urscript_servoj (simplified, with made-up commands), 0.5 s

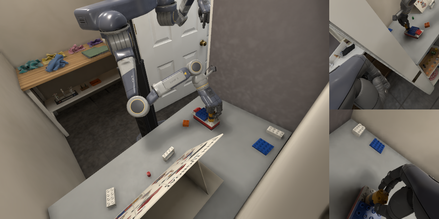R joints 36 45 -80 101 10 -94 72, 505 -137 91, 0 1 -100, 92 -39 0, 26, tips 15 23 124, 23 64 125, 6 64 124, -10 43 56, -22 42 51. L joints 99 77 -43 123 116 -100 -10, 283 301 349, 0 0 -100, -77 64 0, 0, tips 21 -44 80, 17 -48 125, 6 -43 75, -10 -41 66, -23 -38 59. Torso joints 655. Base. Camera 649 -700 651, -45 58 -67, 85 51 -13
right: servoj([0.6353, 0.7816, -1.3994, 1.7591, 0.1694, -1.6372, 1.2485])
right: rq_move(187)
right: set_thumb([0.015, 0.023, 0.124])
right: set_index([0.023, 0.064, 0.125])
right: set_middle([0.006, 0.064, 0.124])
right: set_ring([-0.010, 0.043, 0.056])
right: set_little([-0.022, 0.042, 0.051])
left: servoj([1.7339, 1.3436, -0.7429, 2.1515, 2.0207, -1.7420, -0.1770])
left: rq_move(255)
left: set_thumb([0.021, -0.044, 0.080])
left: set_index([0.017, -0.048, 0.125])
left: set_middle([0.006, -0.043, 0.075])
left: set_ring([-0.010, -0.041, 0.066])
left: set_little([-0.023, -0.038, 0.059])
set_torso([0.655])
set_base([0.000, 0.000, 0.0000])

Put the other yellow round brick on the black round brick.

right: servoj([0.6392, 0.7770, -1.4043, 1.7592, 0.1670, -1.6327, 1.2485])
right: rq_move(150)
right: set_thumb([0.014, 0.019, 0.124])
right: set_index([0.024, 0.073, 0.126])
right: set_middle([0.006, 0.073, 0.125])
right: set_ring([-0.010, 0.042, 0.060])
right: set_little([-0.022, 0.041, 0.054])
left: servoj([1.7365, 1.3421, -0.7417, 2.1535, 2.0216, -1.7429, -0.1776])
left: set_thumb([0.022, -0.045, 0.081])
left: set_ring([-0.010, -0.040, 0.066])
set_base([0.000, 0.000, 0.0003])
